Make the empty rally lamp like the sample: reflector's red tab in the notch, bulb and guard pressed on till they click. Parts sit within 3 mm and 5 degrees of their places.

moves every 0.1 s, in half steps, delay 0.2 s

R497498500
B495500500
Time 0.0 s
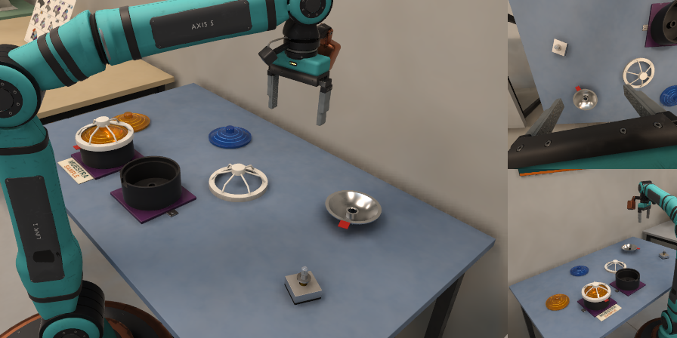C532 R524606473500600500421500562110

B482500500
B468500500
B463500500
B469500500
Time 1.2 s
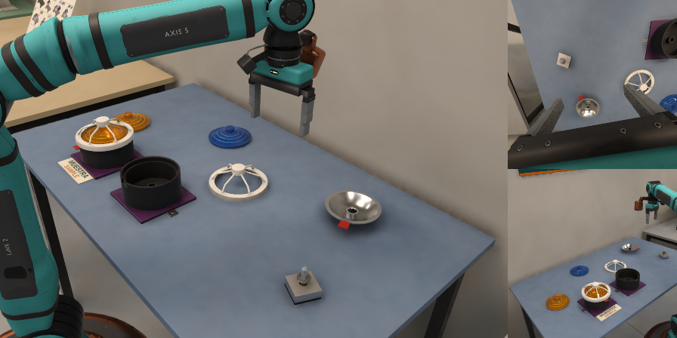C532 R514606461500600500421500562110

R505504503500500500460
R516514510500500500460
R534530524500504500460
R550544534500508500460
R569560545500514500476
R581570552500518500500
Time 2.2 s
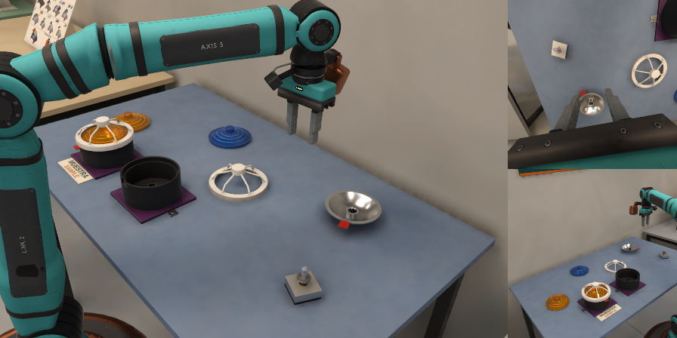C532 R531620472499600500429500570046

R591584558501526499500
R589586559501526498500
R585590556501526498500
R580596553501526498500
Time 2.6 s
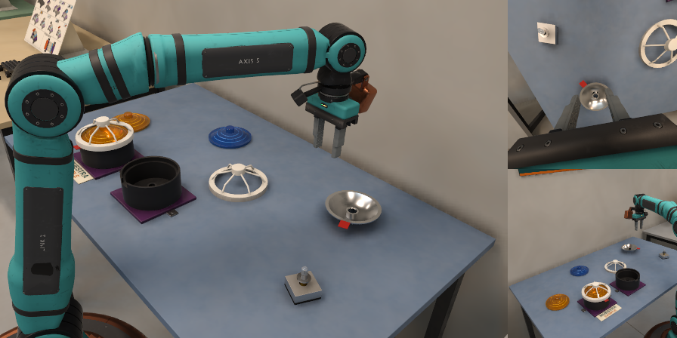C532 R547634481499600500440500580046

R573604546501526498500
R564610541500524500500
R552614534500522500500
R540614527500520500500
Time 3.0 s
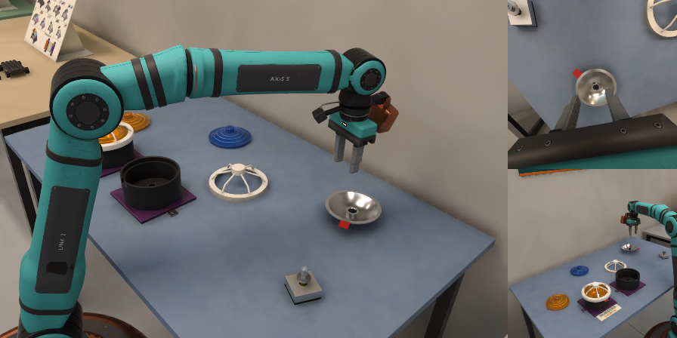C532 R560650490500600500452500588046

R526602519501514498500
R515586511
R507564505499504497500
R502546501
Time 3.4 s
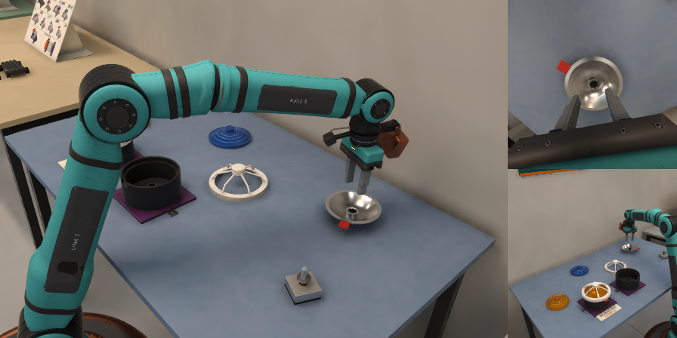C532 R567668494499600500462500592046

R500526500
hold
hold
hold
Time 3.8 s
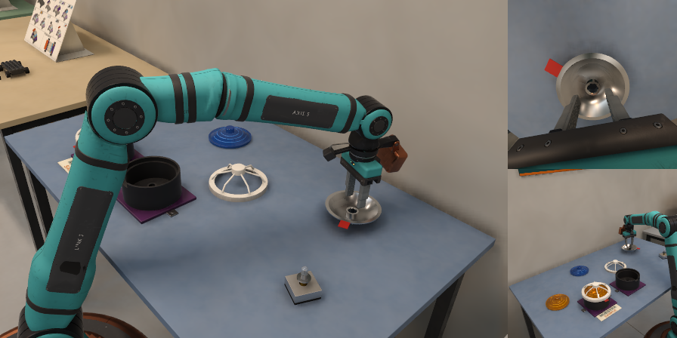C532 R568676495500600500463500593046

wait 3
R496494500
R494492500
hold
hold
R498496499
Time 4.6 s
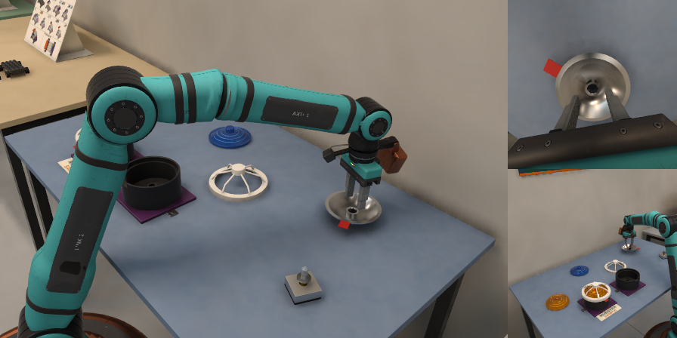C532 R567676495500600500463500593046

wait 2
R498510499
R500522500502500501500
R500538500
R499546502
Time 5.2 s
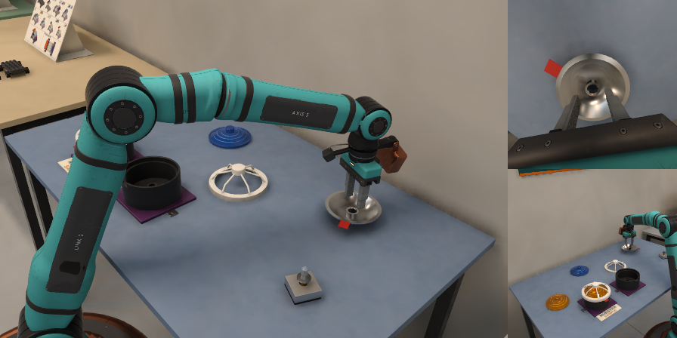C532 R567677495500600500463500593046

R497544501
R497534501
R496520499
hold
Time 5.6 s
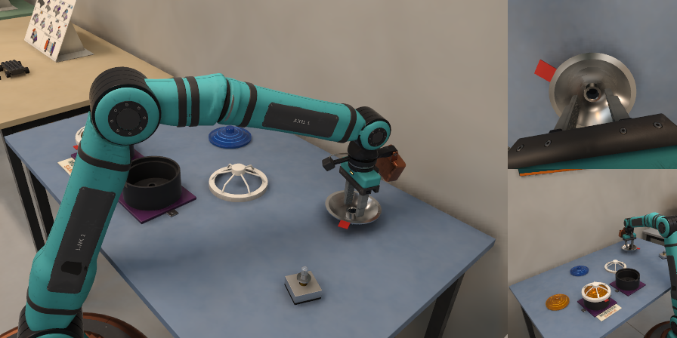C532 R568684495500600500463500593046

hold
R498498499500500500460
R497498501500500500460
R497498501500500500460
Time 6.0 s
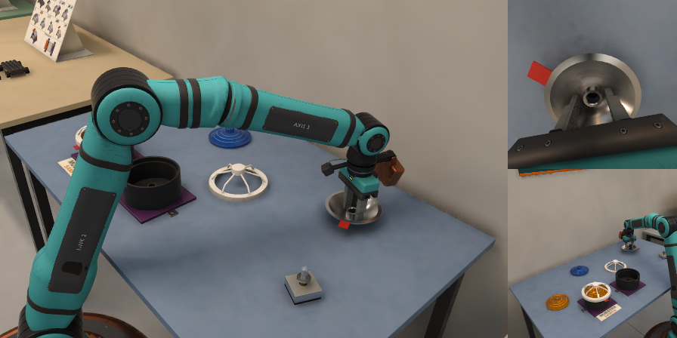C532 R568686495500600500463500593046

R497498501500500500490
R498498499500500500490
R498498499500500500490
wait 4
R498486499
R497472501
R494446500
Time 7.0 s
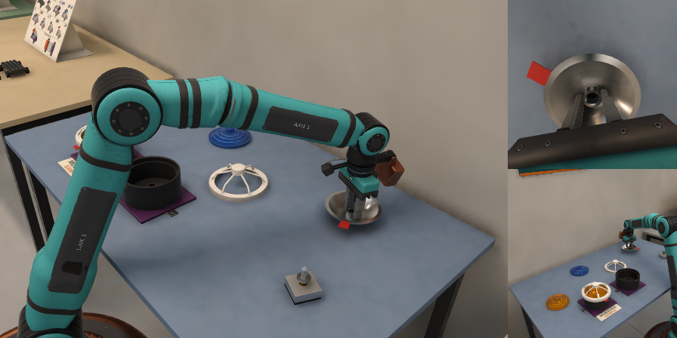C532 R568686495500600500463500593031

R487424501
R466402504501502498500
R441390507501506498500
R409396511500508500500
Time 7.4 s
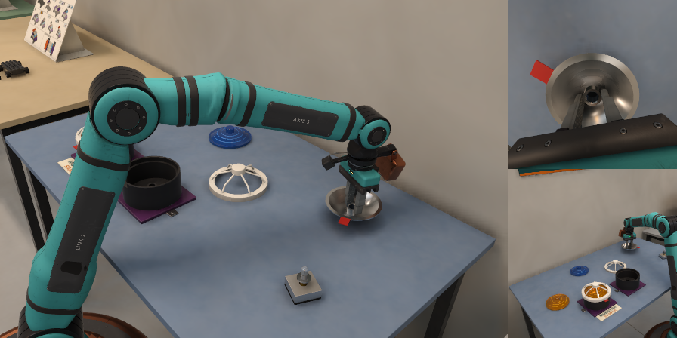C532 R567678495500600500463500593033

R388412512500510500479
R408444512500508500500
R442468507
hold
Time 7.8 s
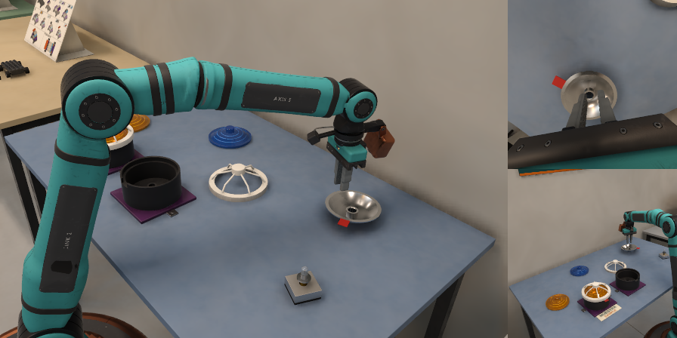C532 R553663497500600500467500594000

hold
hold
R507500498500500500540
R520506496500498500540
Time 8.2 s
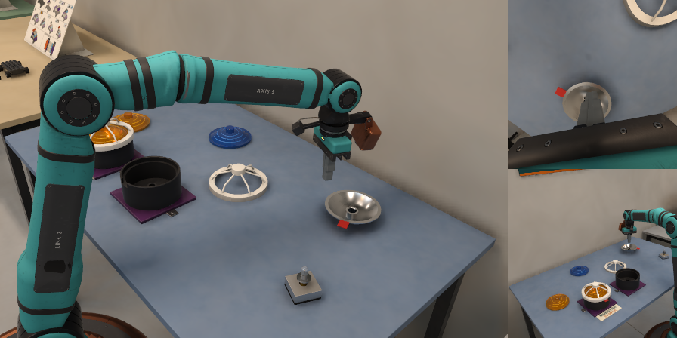C532 R549660497500600500468500595000

R540518494500496500540
R557528494500492500525
R568540492500490500500
R575550491498488499500
